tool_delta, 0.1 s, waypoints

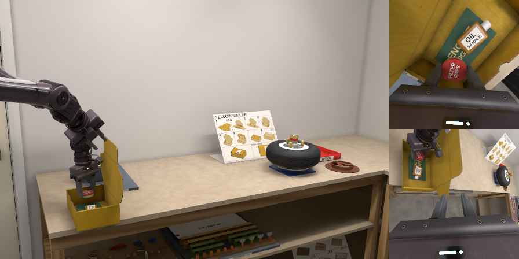R -315 316 1216, 25 65 72, 69 -64 34, 30. L -432 590 1451, 7 100 0, -56 4 -83, 52. Base. Camera 664, 0 22 98, 100 -1 0

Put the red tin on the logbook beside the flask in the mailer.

R500500501500500500500 L498501530499499500498 B500500500
